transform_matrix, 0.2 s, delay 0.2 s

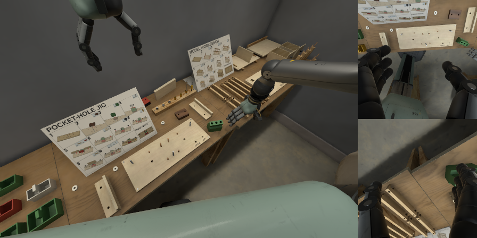R 522 -433 119, 0 0 -100, 0 100 0, 126, tips 0 -75 145, 23 74 147, 0 74 147, -23 74 147. L 497 90 546, 0 0 -100, 34 -94 0, 91, tips 0 55 146, 23 -54 147, 0 -54 147, -23 -54 147. Base. Head -9 53. Camera 133 -14 732, 58 -9 -81, -16 -99 0
right matrix: -1.000 -0.002 -0.003 0.522 -0.002 1.000 0.000 -0.433 0.003 0.000 -1.000 0.119; gripper: 0.126; thumb: 0.000 -0.075 0.145; index: 0.023 0.074 0.147; middle: 0.000 0.074 0.147; ring: -0.023 0.074 0.147
left matrix: 0.941 0.339 -0.003 0.497 0.339 -0.941 0.001 0.090 -0.002 -0.002 -1.000 0.546; gripper: 0.091; thumb: 0.000 0.055 0.146; index: 0.023 -0.054 0.147; middle: 0.000 -0.054 0.147; ring: -0.023 -0.054 0.147
base: 0.000 0.000 0.000
head: -0.157 0.931

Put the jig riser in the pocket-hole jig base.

right matrix: -1.000 -0.002 0.000 0.519 -0.002 1.000 0.001 -0.434 0.000 0.001 -1.000 0.121
left matrix: 0.941 0.339 0.001 0.492 0.339 -0.941 0.002 0.090 0.002 -0.002 -1.000 0.548; gripper: 0.092
base: 0.064 -0.073 -0.163
